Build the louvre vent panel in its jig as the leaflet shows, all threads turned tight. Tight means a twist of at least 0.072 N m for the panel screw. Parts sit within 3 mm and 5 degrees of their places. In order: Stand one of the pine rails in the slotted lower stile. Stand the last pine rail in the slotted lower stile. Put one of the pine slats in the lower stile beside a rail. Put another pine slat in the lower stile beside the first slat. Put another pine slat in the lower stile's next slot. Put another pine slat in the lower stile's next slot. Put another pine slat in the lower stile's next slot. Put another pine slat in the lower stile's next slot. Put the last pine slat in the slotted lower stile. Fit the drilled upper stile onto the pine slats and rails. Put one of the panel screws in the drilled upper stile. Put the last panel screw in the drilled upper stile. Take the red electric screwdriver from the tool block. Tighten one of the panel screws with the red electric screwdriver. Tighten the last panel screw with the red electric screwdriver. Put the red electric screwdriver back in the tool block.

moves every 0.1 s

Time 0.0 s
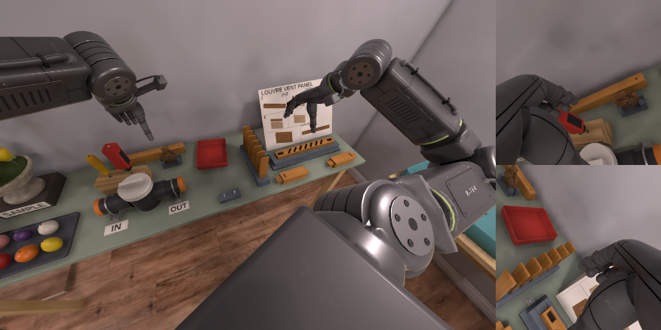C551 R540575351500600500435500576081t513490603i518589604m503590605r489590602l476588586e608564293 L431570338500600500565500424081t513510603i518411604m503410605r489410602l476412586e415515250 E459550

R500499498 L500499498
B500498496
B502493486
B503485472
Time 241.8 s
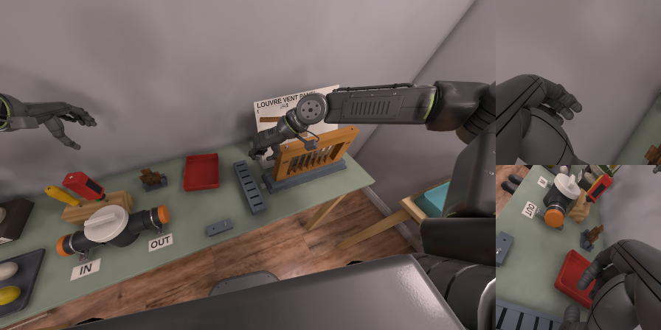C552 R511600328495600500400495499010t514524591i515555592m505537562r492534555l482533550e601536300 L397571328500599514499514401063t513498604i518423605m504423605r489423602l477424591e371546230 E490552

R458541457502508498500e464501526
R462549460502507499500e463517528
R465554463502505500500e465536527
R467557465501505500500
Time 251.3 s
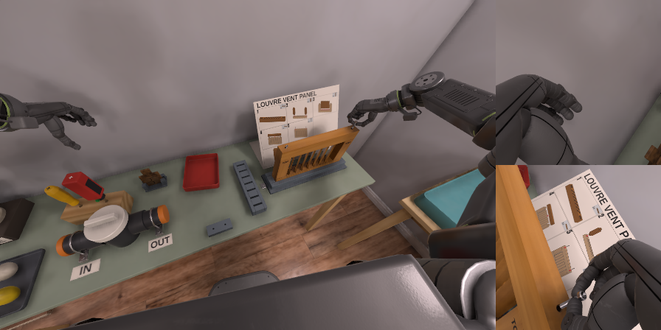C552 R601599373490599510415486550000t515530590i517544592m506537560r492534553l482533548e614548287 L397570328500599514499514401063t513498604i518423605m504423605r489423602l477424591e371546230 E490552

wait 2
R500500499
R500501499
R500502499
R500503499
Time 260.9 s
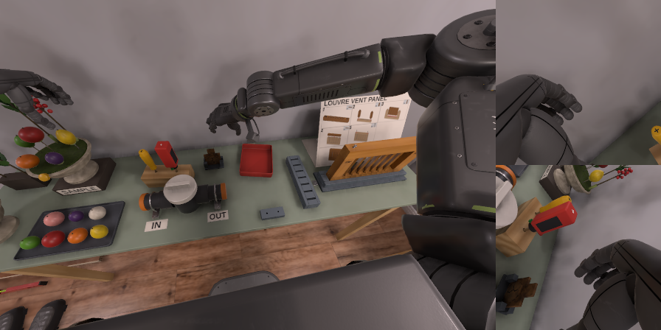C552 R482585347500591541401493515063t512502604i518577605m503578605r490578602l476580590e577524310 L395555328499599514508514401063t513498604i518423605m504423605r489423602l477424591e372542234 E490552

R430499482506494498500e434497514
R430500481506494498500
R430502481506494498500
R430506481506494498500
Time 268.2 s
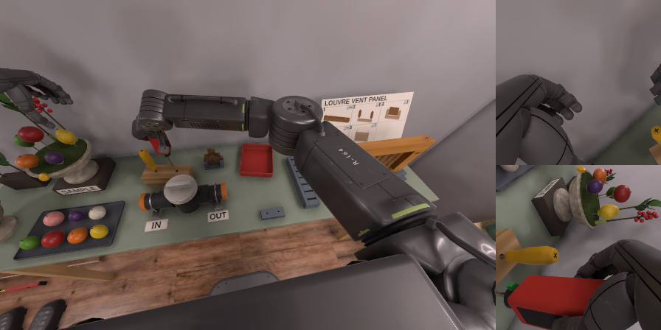C552 R428591348499584554400499499035t514515604i517563605m503562605r489562602l476561592e525554314 L396555328499599514508514401063t513498604i518423605m504423605r489423602l477424591e373542234 E490552

R537463496500505500500e532478510
R554470494500508500500e546480513 Le500500500
R566475493500510500500e557483512
R571476492500511500500
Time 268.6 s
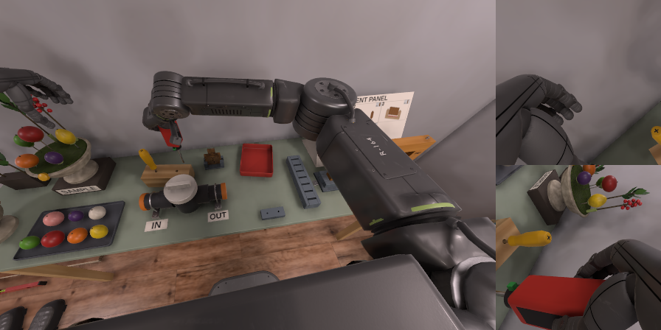C552 R444581346503584554400499507035t514515604i517563605m503562605r489562602l476561592e538547317 L396555328499599514508514401063t513498604i518423605m504423605r489423602l477424591e373542234 E490552

R573477492500511499500
R572477492500511499500
R572478492500511499500
R573478492500511499500
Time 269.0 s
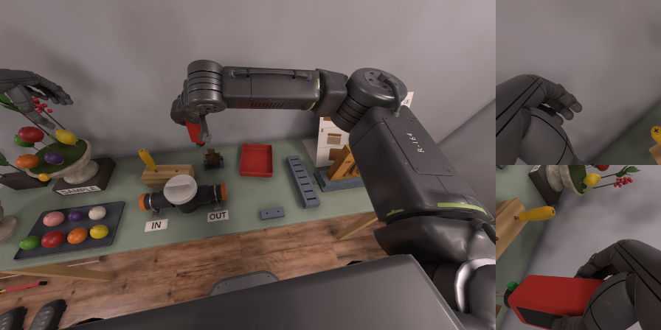C552 R466575344509584554402499519035t514515604i517563605m503562605r489562602l476561592e557544318 L395555328499599514508514401063t513498604i518423605m504423605r489423602l477424591e373542234 E490552

R573478492500511499500e560480488
R574478492500511499500e560476483
R573477491500512499500e561470477
R573478491499512499500e560472472
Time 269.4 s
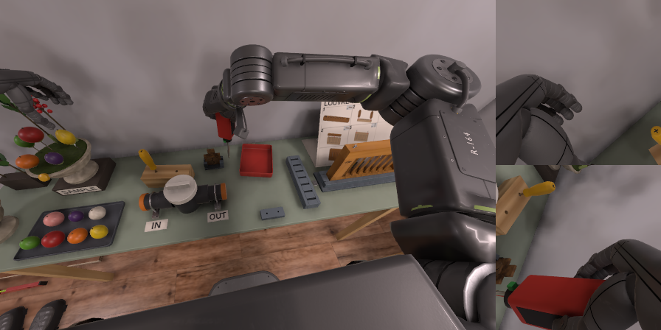C552 R488568342516584553405499530035t514515604i517563605m503562605r489562602l476561592e576537314 L395555328499599514508514401063t513498604i518423605m504423605r489423602l477424591e372542233 E490552

R573478491499512500500e559477467
R573478492499511500500e558479462
R573478492499511500500e557486459
R573477492500511499500e554495458
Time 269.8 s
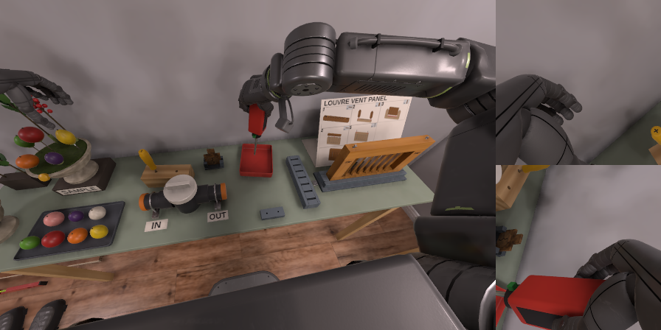C552 R511562340522584550409499541035t514515604i517563605m503562605r489562602l476561592e595531302 L395555328499599514508514401063t513498604i518423605m504423605r489423602l477424591e372542234 E490552

R573478492500512499500e550503457
R573479494500512499500e547509456
R573481496499512499500e544513455
R574483497499511499500e540517454
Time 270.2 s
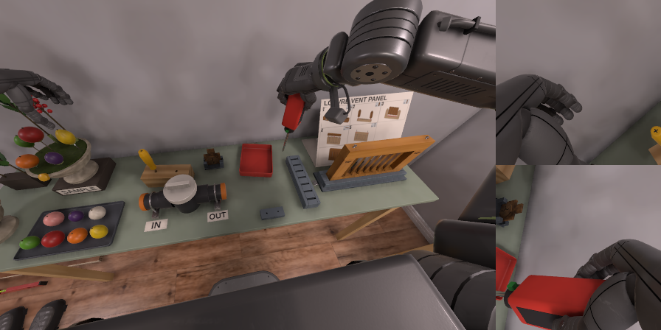C552 R533555338528584547414500552035t514515604i517563605m503562605r489562602l476561592e610532289 L395555329499599514508514401063t513498604i518423605m504423605r489423602l477424591e372542234 E490552

R574485499499512499500e535520456
R575487502500512500500e530521456
R575490505500512500500
R575492507500512499500
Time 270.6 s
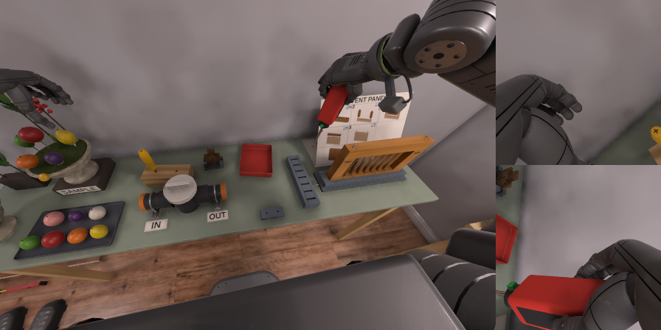C552 R556552339533584543421500562035t514515604i517563605m503562605r489562602l476561592e620539274 L395555329499599514508514401063t513498604i518423605m504423605r489423602l477424591e372542234 E490552

R575494509500512499500
R575496511500512499500
R574498512500512499500
R574499513500512499500
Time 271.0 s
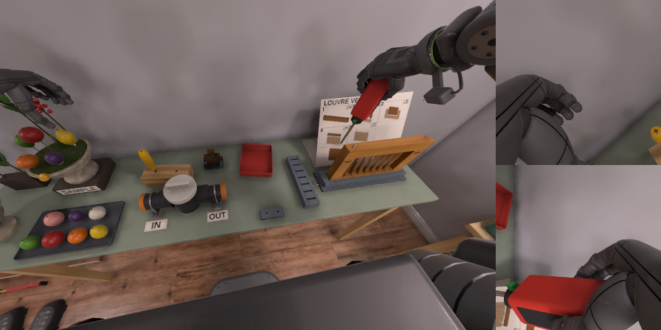C552 R579551342539584538430500571035t514515604i517563605m503562605r489562602l476561592e625546264 L395555329499599514508514401063t513498604i518423605m504423605r489423602l477424591e372542234 E490552

R575499513500512499500
R575499513500513499500
R575499514500513499500
R574498514500512499500
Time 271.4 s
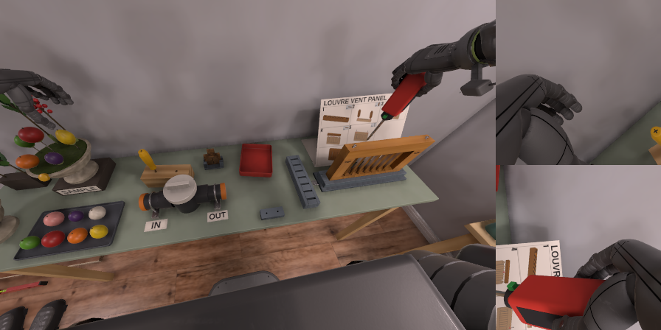C552 R603551347544584532440501580035t514515604i517563605m503562605r489562602l476561592e627549258 L395555329499599514508514401063t513498604i518423605m504423605r489423602l477424591e372542234 E490552

R574499514500512499500
R574499513500512499500
R574499513501512499500
R574499513501512499500
